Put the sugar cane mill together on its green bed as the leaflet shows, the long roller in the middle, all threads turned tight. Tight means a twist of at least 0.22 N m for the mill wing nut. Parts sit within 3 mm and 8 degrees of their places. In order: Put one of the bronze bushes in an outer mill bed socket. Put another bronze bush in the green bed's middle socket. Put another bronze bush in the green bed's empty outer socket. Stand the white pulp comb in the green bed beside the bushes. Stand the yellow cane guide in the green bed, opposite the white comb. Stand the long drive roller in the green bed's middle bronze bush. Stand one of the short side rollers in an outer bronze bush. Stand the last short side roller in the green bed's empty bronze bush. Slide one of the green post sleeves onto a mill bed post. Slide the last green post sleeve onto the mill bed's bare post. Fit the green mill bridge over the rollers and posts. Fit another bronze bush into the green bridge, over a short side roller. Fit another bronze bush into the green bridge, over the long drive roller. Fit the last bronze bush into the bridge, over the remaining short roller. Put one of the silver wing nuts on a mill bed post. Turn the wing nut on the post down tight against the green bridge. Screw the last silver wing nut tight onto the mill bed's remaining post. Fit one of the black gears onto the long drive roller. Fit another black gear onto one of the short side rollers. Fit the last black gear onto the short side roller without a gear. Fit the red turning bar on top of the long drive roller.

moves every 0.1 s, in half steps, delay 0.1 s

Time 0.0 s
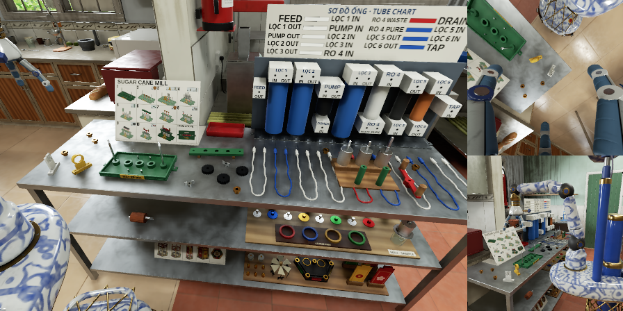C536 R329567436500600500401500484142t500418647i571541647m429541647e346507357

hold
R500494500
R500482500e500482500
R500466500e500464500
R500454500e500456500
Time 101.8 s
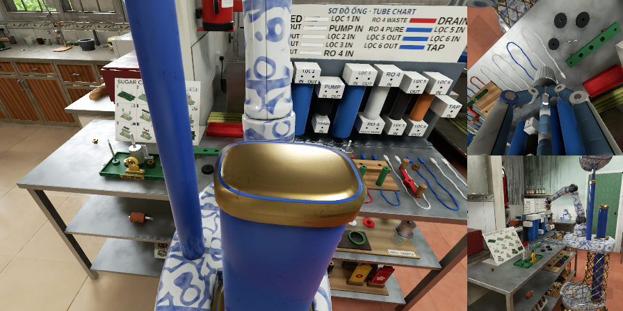C536 R523586449500600500467500594006t500489646i510506647m491505646e512491376

R377492502499470501500
R376494501500470500500
R376494501501472501500
R376494501500472503500
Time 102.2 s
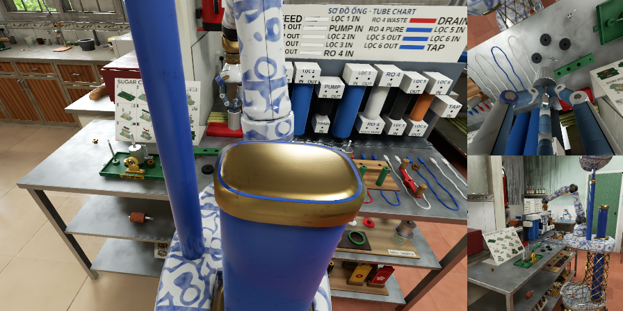C536 R496586449500600500446500584006t500489646i510506647m491505646e508492375

R376494501500472503500i475483480e455514514
R376494501500472503500
R376492501500472503500
R377492499500474503500
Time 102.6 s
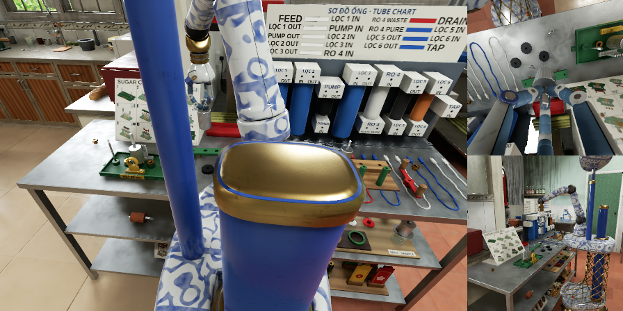C536 R468586449500600500430500571006t500488646i510505647m491505646e498495378

R376494501501476501500
R373500501501476501500
R373506501501478501500
R376516501500480503500
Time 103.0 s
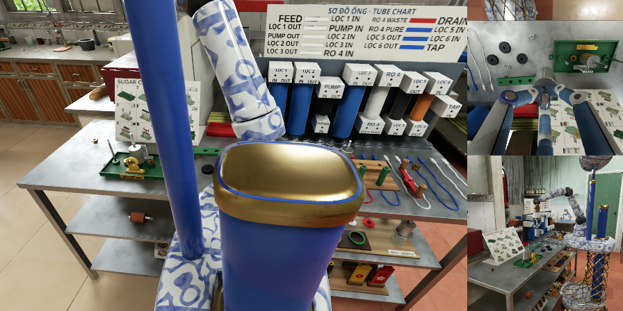C536 R441587449500600499418500557006t500488646i510505647m491505646e486501384

R384530501500480503500e429556529
R402550502501484501500
R424566500503488503500
R456568502503492503500
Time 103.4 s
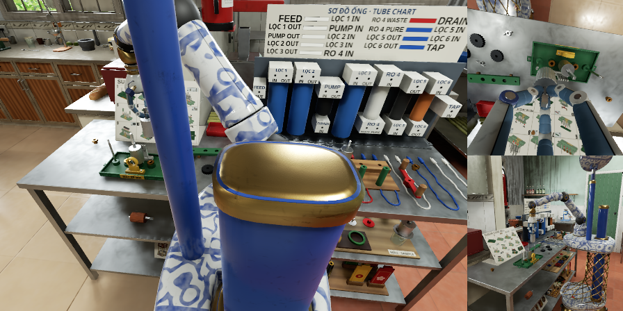C536 R417597449500600499411500545006t500488646i510505647m491505646e471513390

R484562501
R499550501
R504540501
R504534501
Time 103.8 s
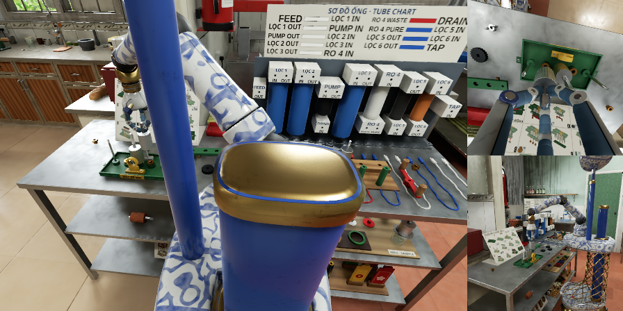C536 R412611449499600500410499543006t500488646i510505647m492505646e465520393

R503532500
R503528500
R501524499
R501514499
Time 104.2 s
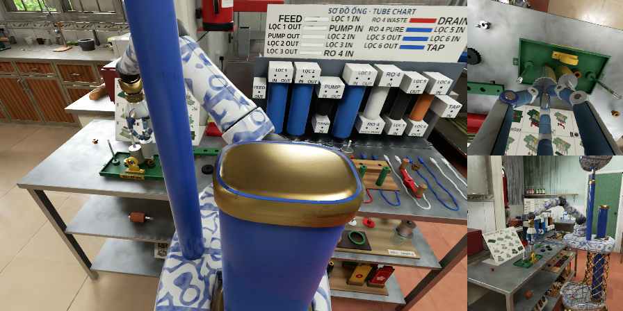C536 R412619449499600500410499543006t500488646i510505647m492505646e464523394

R501504499
hold
hold
hold
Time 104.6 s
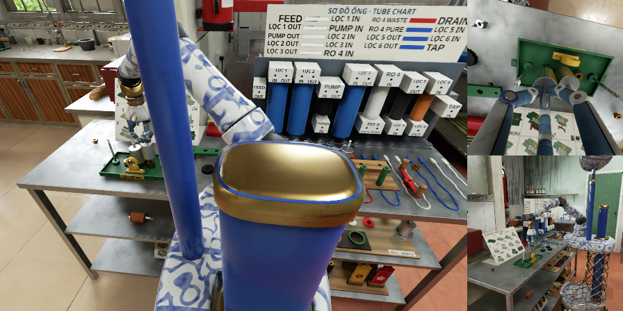C536 R412621449499600500410499543006t500488646i510505647m492505646e463524395

hold
hold
hold
R503492500t501521488i476482480m524486481
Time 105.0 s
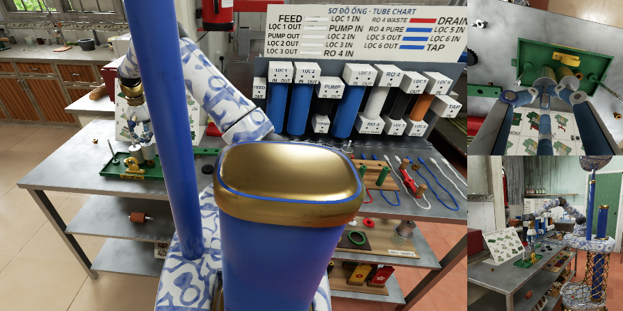C536 R412621449499600500410499543006t500488646i510505647m492505646e463524395

hold
R501492499
hold
hold
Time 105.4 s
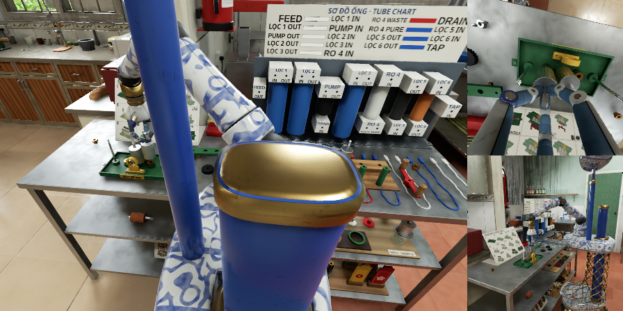C536 R413621449499600500410499543006t500488646i510505647m492505646e463524395

hold
hold
hold
R501496499
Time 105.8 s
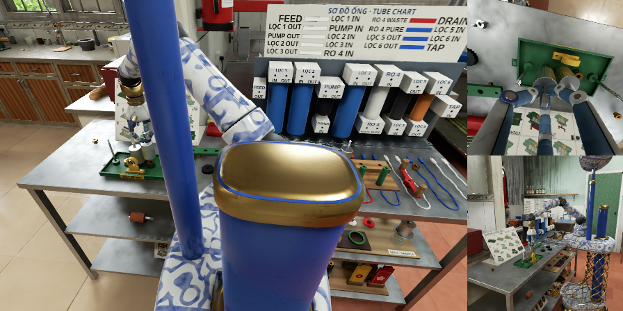C536 R413621449499600500410499543006t500488646i510505647m492505646e463524395

R500502497
R499506499
R499506499499502499500
R501504499
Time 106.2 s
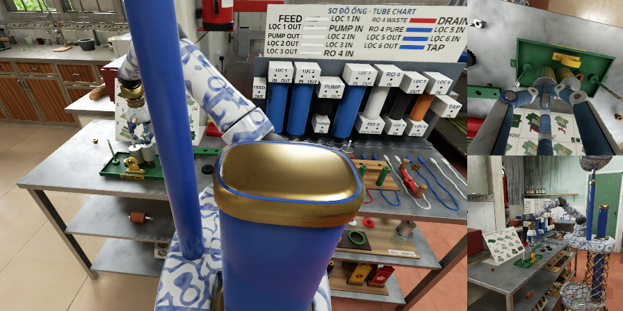C536 R412623449499600500410499543006t500488646i510505647m492505646e463525395

R501504499
R499504499
R497506500499500499500
R499508501
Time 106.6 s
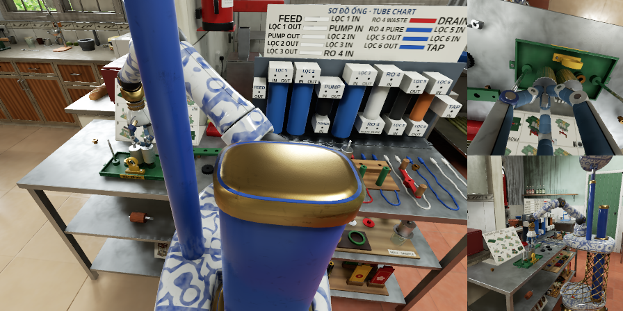C536 R412626449500600499410500544006t500488646i510505647m492505646e462526396

R499506501499500499500
R500500500499500499500t501521487m523485481
hold
hold
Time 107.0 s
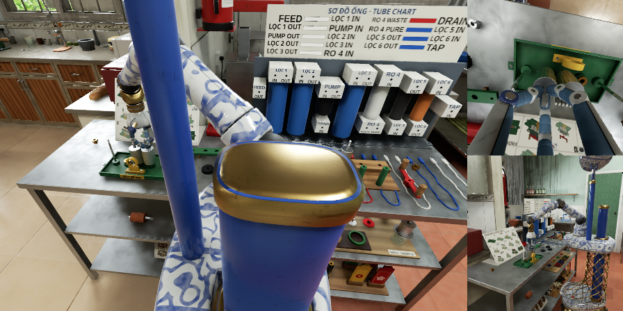C536 R412628449501600498410502544006t500488646i510505647m492505646e461529397

R500500500t501511494i487491491m513492492
Rt500501500i499500500m501500500
R501498499t500499500i501500500m499501500
Rt500499500i501501500m499501500
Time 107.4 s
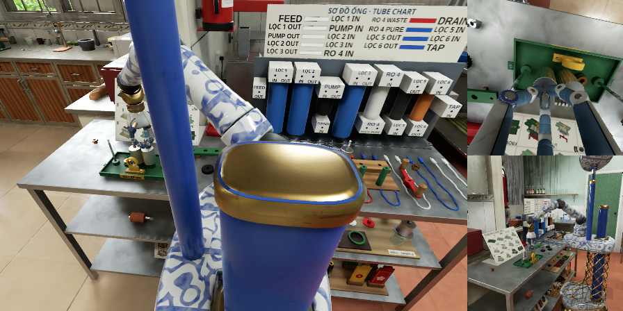C536 R412628449501600498410502544008t500487647i511506647m490505647e461529397

Rt500498499i501500499m499501499
Rt500498499i502501499m498501499
Rt500493499i507504499m493504499
Rt500495500i506503500
Ri504503500
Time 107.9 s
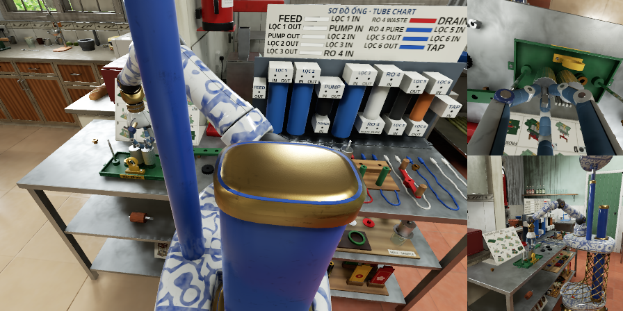C536 R412628449501600498410502544019t500482646i515508646m486508646e461529397

Rm498501501
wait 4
R500500500
hold
hold
R500496500
R500490500
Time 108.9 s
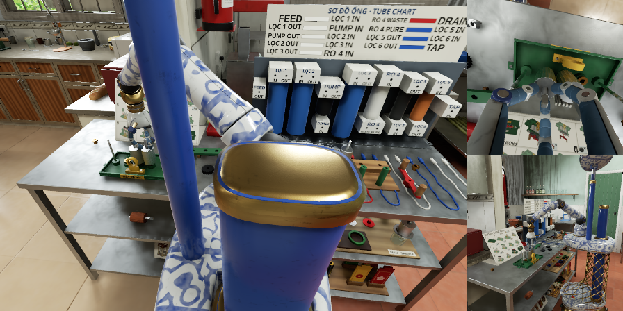C536 R412628449501600498410502544024t500480646i518510646m483510647e461529397

R500476500
R501464501
R501452501
R506448500
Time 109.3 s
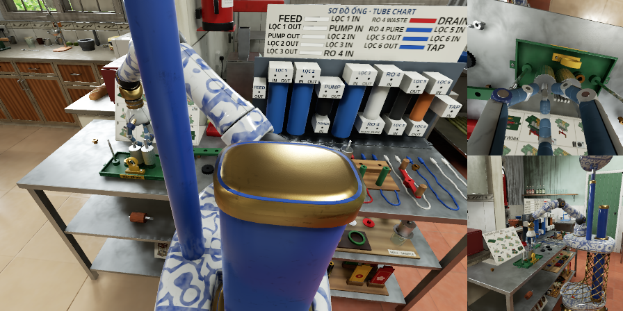C536 R412623449501600498410502544024t500480646i518510646m483510647e462527396

R525450500500504500500
R551458500500510500500t500497500i502501500m497501499
R582470500499516499500e538448479
R607484499499518499500m498501500
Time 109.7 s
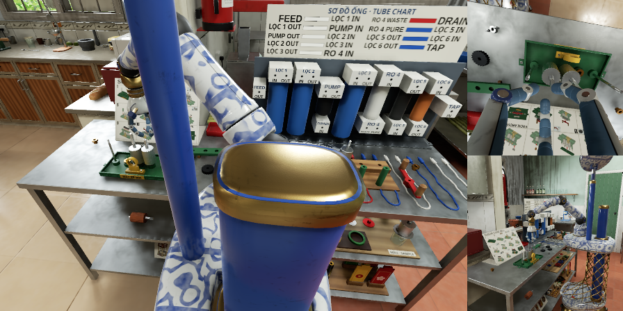C536 R417613449500600499412501547025t500479646i518510646m482510647e467520394

R623492501499522499500
R632496501500526497500
R633498499500530497500
R630500499501532499500
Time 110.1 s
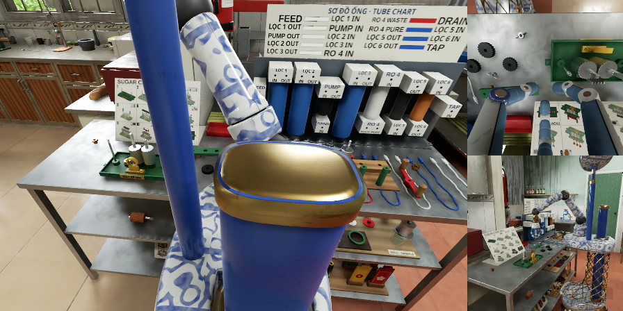C536 R443611450501600498421501561030t500477646i519511646m480511647e479508390

R630500502500532500500
R630500502499534499500e542478491
R630500499500534497500
R627500499500536497500
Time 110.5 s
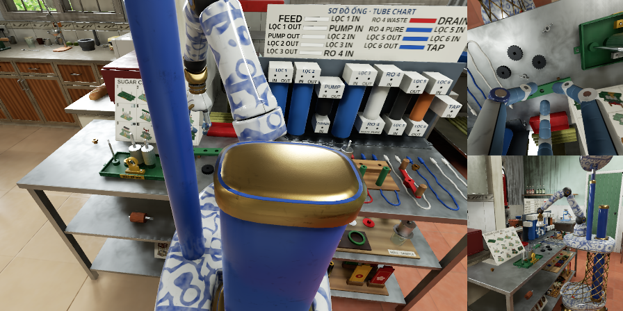C536 R471611450500600499438501579030t500477646i519511646m480511647e490501388

R627498499500536497500
R629498501499536499500
R626500501499538499500
R626500501500538497500
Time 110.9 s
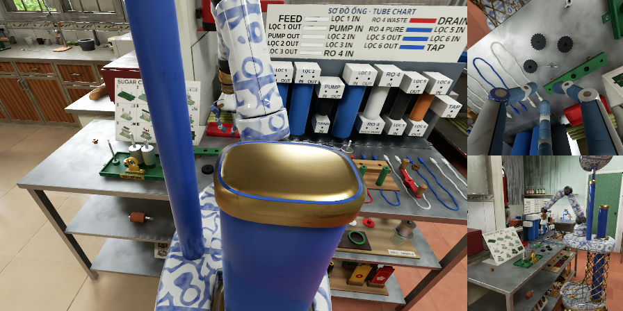C536 R499611450500600499462501592030t500477646i519511646m480511647e500498387

R626500501501538499500
R627500499501538499500e526506520
R627500499500538497500
R626500501500536497500
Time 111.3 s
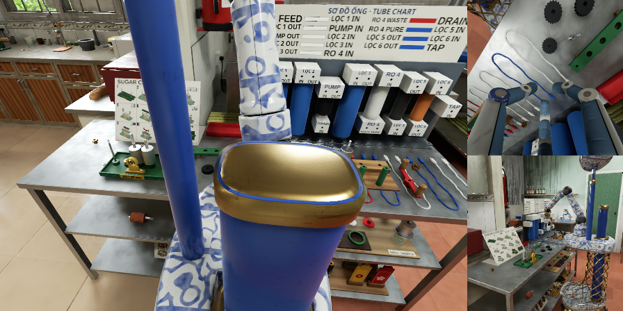C536 R527611451499600499490501600030t500477646i519511646m480511647e507498391

R627500499501536499500
R629500498501534499500
R627498499501534499500
R627500499499534499500
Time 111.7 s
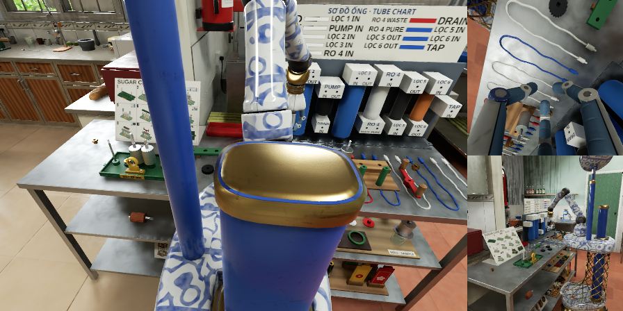C536 R555611451500600499517501598030t500477646i519511646m480511647e515501398

R630500499499530499500e550536546
R629500501501528499500e555540544
R627500499501528499500
R627502499501526499500
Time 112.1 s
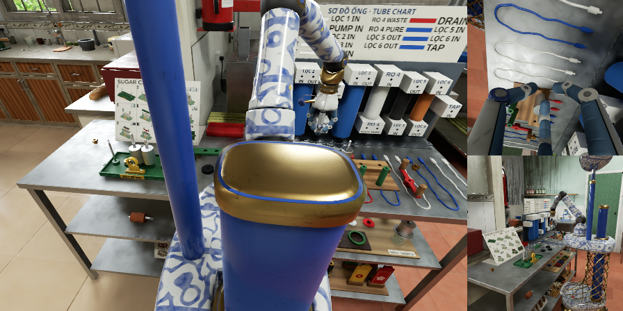C536 R583611451499600499540501592030t500477646i519511646m480511647e527509408

R616506499501520499500
R599510500503516497500
R569520501503512497500
R541526501501506499500
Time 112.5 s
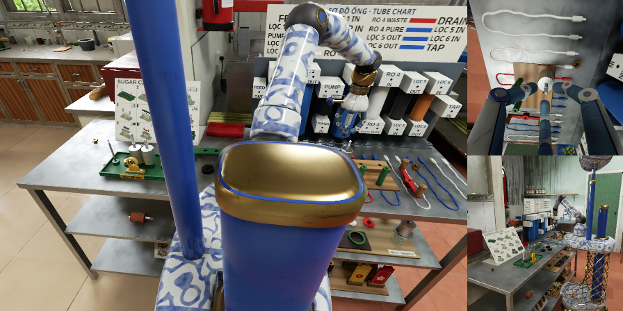C536 R608612451499600499555501584030t500477646i519511646m480511647e543519414

R518520501501502499500
R504512501
hold
hold
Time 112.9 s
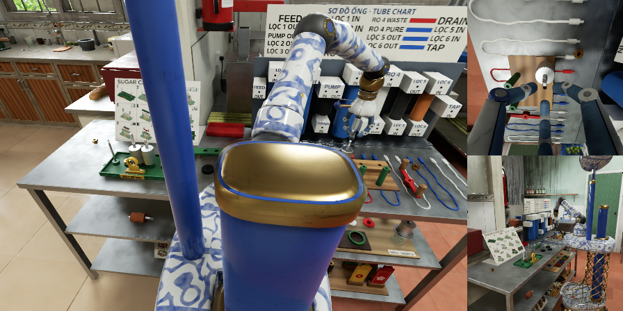C536 R614617451499600500557500582030t500477646i519511646m480511647e548524415

hold
hold
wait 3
R499504499
R496510499
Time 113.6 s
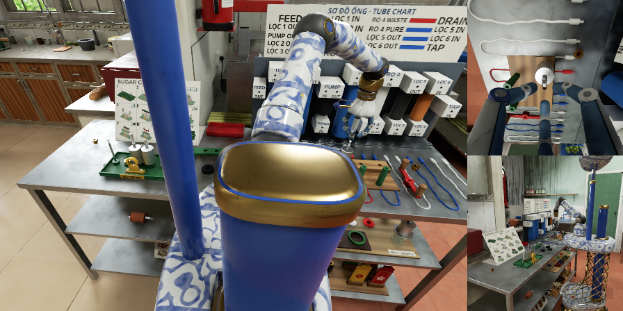C536 R614617452500600500557500582030t500477646i519511646m480511647e548524415

R496526499500502500500
R496540499
R497546500
R499544499e500520514
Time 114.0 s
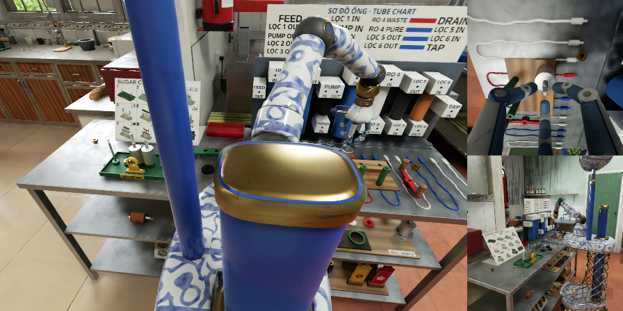C536 R613623451500600500558500581030t500477646i519511646m480511647e548525417

R499530499
R500514500
R500506500
hold
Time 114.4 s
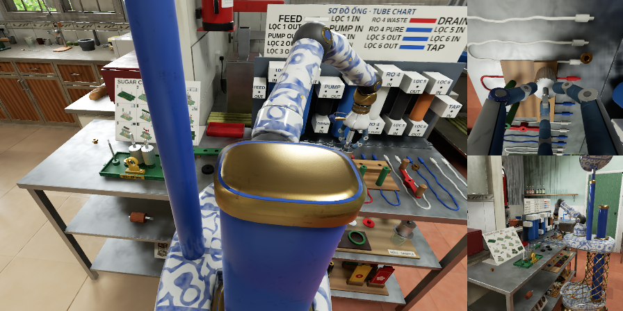C536 R613629451500600500558500581030t500477646i519511646m480511647e549529419

hold
Rt500502500i498499500m503499500
Rt500504500i496498500m505498500
Rt500504500
Rt500504500i496498500m505497500
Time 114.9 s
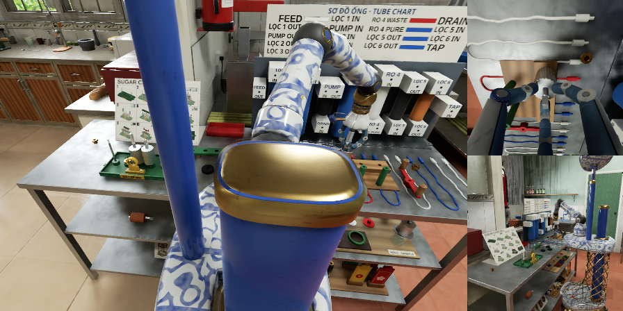C536 R613629451500600500558500581024t500480646i517510646m483510647e549529419

Rt500504500i496498500m504497500
Rt500504500i496498500m504497500
Rt500504500i496498500m505497500
Rt500504500i496497500m505497500
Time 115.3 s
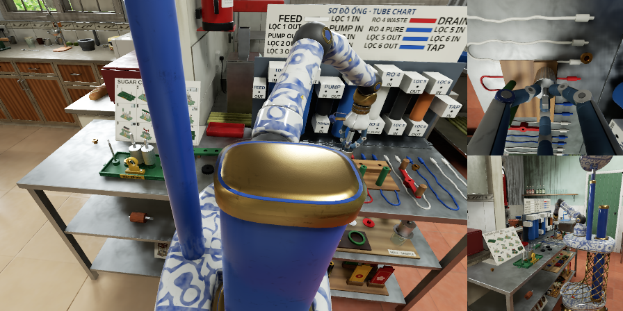C536 R613629451500600500558500581014t500485646i513508646m488507647e549529419

Rt500504500i496497500m501500499
Rt500504500i498499500m500500499
Rt500503498i495497497m507496496
Rt500509495i487492492m516491491
Rt500514492i481489487m523487486
Rm521488487
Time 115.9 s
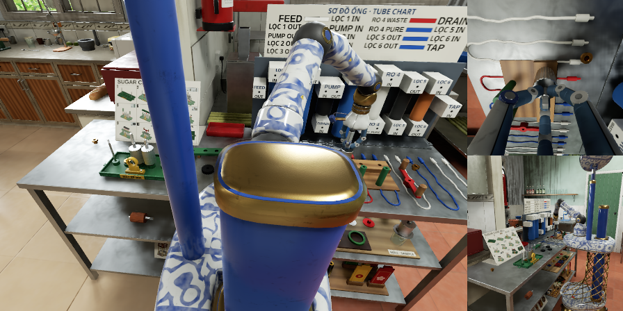C536 R613629451500600500558500581007t500489646i510506646m490506647e549529419

hold
R500492500
R500482500
R500462500t500514492i480490487m521488486
R499444499t500516490i478489484m524487483
R499446499t500518489i476487482m526486481
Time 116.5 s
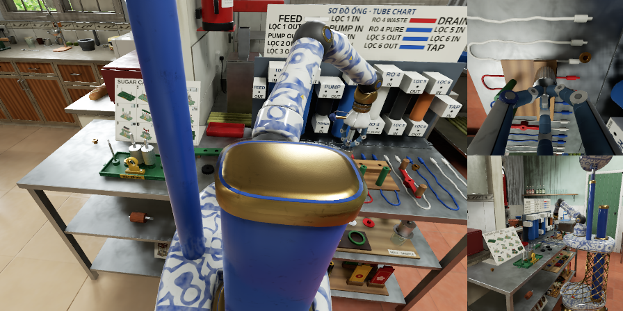C536 R613626451500600500558500581007t500489646i510505646m490505647e548527418

R500464500t500519488i475487481m527485480
R500482500
Ri474487481
hold
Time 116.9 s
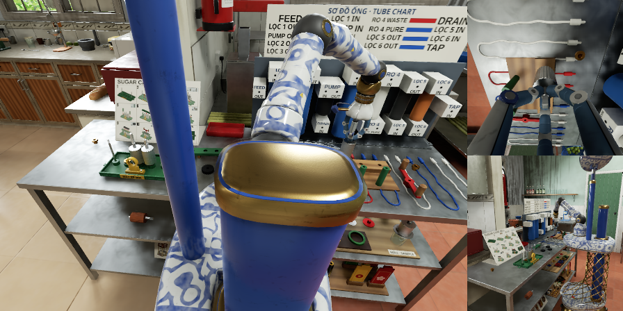C536 R613620451500600500558500581006t500489646i510505646m491505647e547524416

hold
hold
hold
B500507500
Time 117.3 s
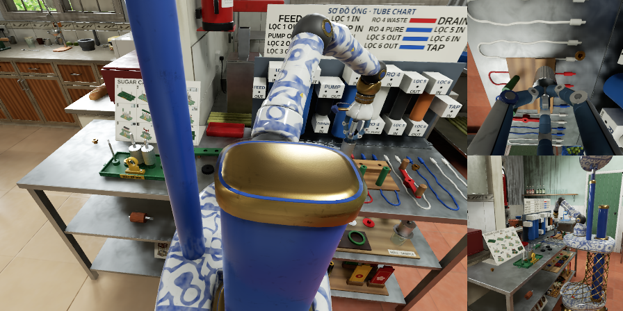C536 R613620451500600500558500581006t500489646i510505646m491505647e547524416

B500519500
B500532500
R494490500 B500540500
B499543500
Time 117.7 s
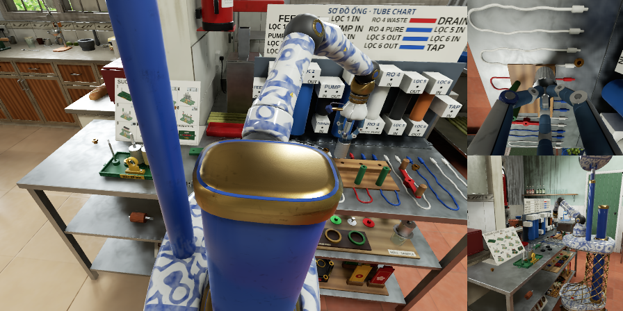C536 R605620452500600500558500582006t500489646i510505646m491505647e539524417

B499541500
R500494497 B500536500
B500525500
B500512500
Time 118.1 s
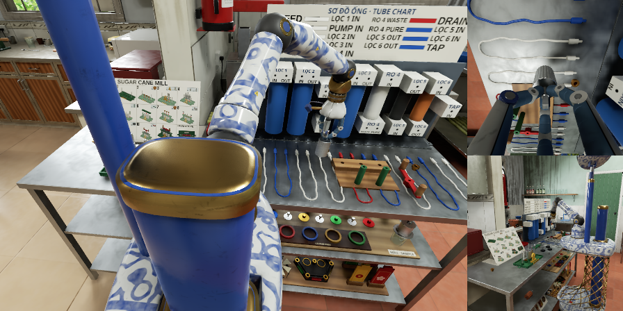C536 R587619453500600500558500581006t500489646i510505646m491505647e522524418

hold
hold
hold
Ri474488481
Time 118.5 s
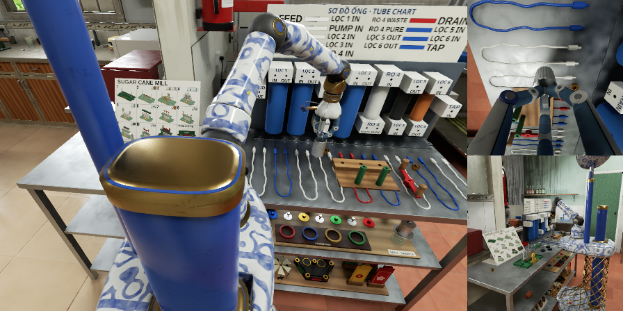C536 R585620454500600500558500581006t500489646i510505646m491505647e519524419

hold
hold
hold
R499490499
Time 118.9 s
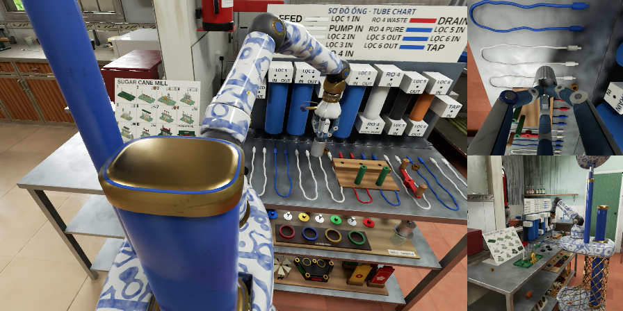C536 R585620454500600500558500581006t500489646i510505646m491505647e519524419

R499484499
R496468499500498500500
R493448499500494500500
R479426499500490500500
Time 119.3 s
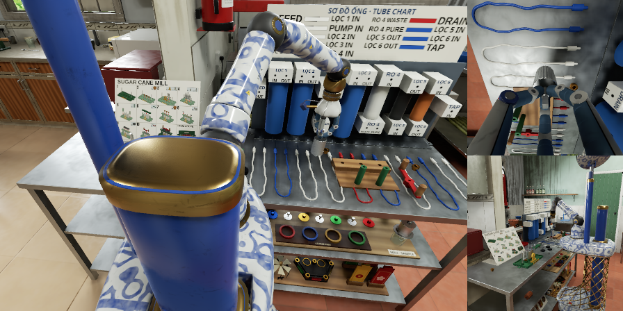C536 R584617454500600500557500582006t500489646i510505646m491505647e518523418

R460412500500488500500
R432408500500484500500
R408412502499482501500
R393426501499480501500
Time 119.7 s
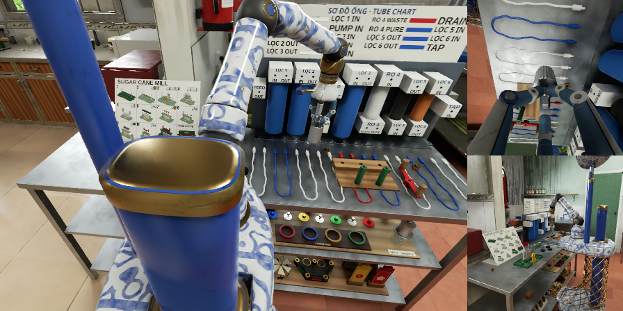C536 R576601454500600500549500587006t500489646i510505646m491505647e510513412

R384440501499476501500
R378452501499474501500e435456447
R376462501499474501500
R374470502499474501500
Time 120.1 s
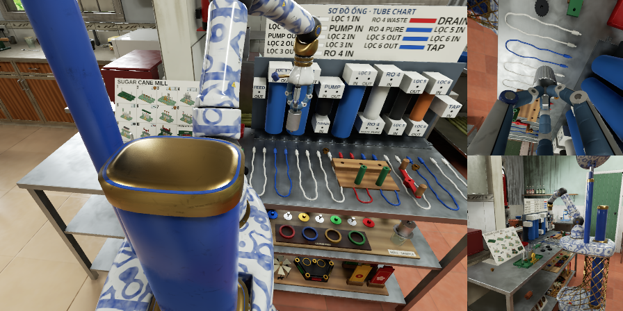C536 R551588454500600500534500594006t500489645i510505646m491505647e496501399

R374476502499472501500t500518489i473488480m527485479
R374480502499470501500
R374484502500470503500
R374488502500470503500
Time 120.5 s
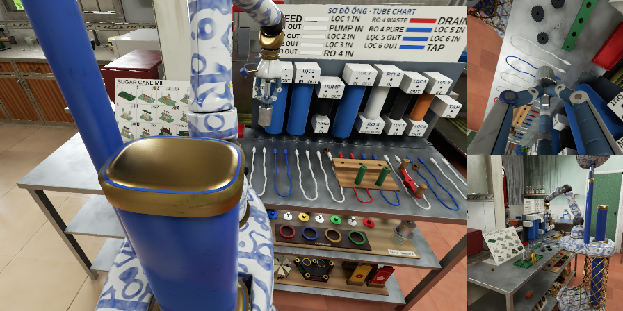C536 R524584454501600500513500599006t500489645i509506646m491505647e488494386

R376490501499470501500
R376492501499470501500
R376492501499468501500
R376492501500468503500
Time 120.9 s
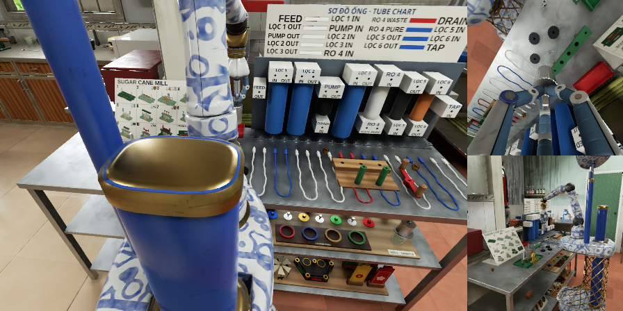C536 R497583454501600500490500600006t500489645i509506646m491505647e484492379

R376494501500470503500
R376494501500470503500
R377494502499470501500
R377492502499470501500
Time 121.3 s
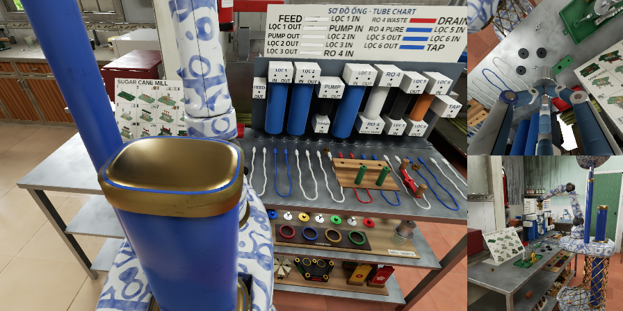C536 R470583454500600500467500594006t500489645i509506646m491505647e479492378

R376494501500472503500e455512514
R374494499500472503500
R374492499501472501500
R376492501501474501500
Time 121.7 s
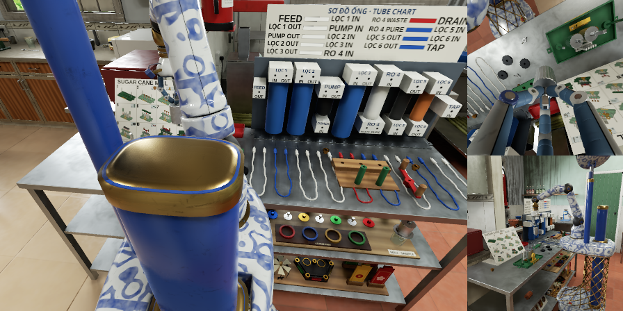C536 R443583454500600499447501585006t500489646i509506646m491505647e470495382

R376494501500476503500
R373494501500476503500
R373494501500478503500
R376496501501480501500
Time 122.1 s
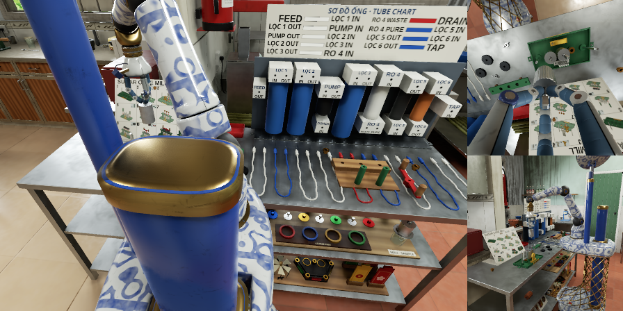C536 R415582453500600499432501573006t500489646i509506646m491505647e458501388

R381502501501482501500
R400520502500486503500
R425540502500490503500
R459562502i473489480m528486479e465536507
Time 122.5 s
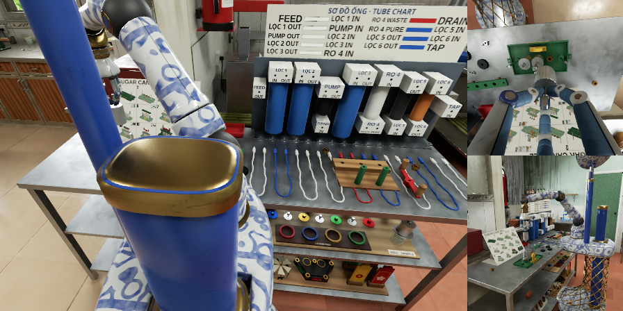C536 R389585453500600498423501563006t500489646i509506646m491505647e444514394

R487578501e479522502
R500578500
R504566501
R504552501
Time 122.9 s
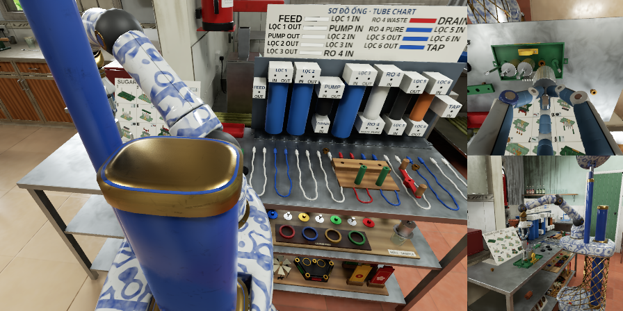C536 R383602453500600498421501562006t500489645i509506646m491505647e437521396

R504540501501500501500
R503534500
R501532499
R501530499
